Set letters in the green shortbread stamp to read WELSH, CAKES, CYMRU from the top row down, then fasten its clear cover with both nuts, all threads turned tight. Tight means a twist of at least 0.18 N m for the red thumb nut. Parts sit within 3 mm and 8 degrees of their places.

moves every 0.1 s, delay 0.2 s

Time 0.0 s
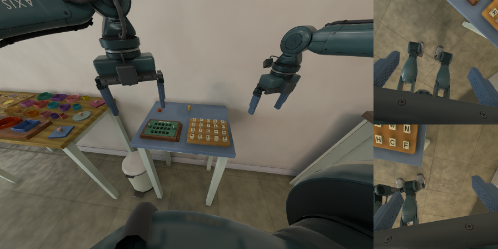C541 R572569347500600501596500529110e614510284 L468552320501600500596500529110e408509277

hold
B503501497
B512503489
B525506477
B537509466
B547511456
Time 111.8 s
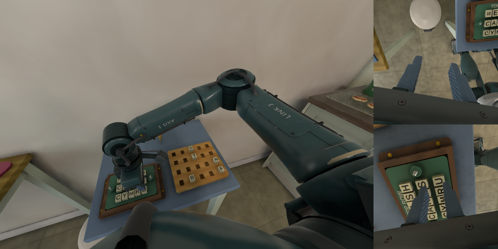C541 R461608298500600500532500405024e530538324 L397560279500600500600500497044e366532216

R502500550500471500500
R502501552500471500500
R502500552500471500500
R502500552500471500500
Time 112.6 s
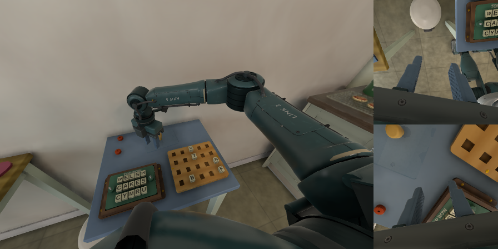C541 R463606339500600500590500456040e537540326 L397560279500600500600500497044e366532216

R501503538501473501500
R501507529501479501500
R500514521500489500500
R500515514
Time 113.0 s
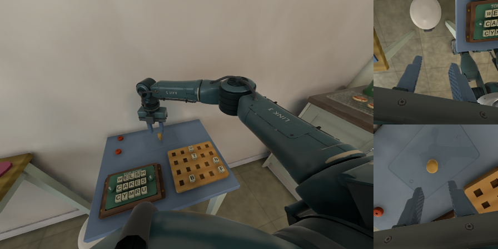C541 R464606357500600500600500493040e532543325 L397560279500600500600500497044e366532216

hold
R500501501501500500500
hold
hold
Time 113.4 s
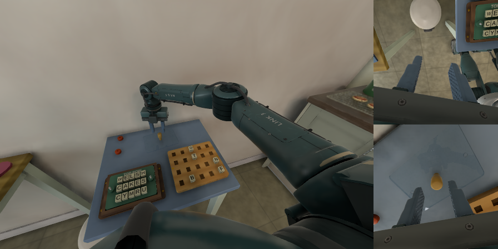C541 R464611362500600500600500499040e528547324 L397560279500600500600500497044e366532216

R501507501
R502514501
R502520500
R501521500500500500492
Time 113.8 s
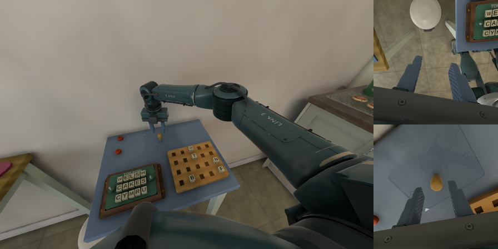C541 R465612362500600500600500499040e528547324 L397560279500600500600500497044e366532216

R500517500
R499510500
R500504500
hold
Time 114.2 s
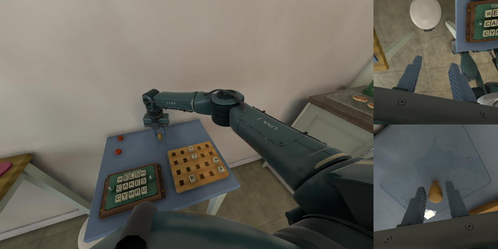C541 R465620362500600500600500499032e527551323 L397560279500600500600500497044e366532216

hold
R500500500500500500468
hold
hold
